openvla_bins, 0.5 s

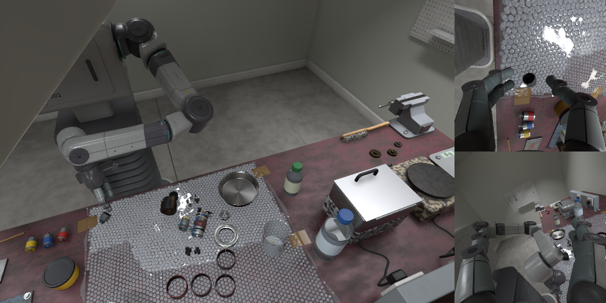R -477 -93 546, 92 -24 30, 34 88 -33, 126, tips 0 -75 146, 12 74 147, -12 74 147. L -402 166 857, 15 82 56, 41 46 -79, 52, tips 0 35 146, 12 -34 146, -12 -34 146. Camera 800, -2 -69 -72

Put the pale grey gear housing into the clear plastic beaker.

128 128 128 128 128 128 255 128 128 128 128 128 128 128 128 128 114 139 123 115 47 95 104 128 128 128 128 128 128 128 128 128
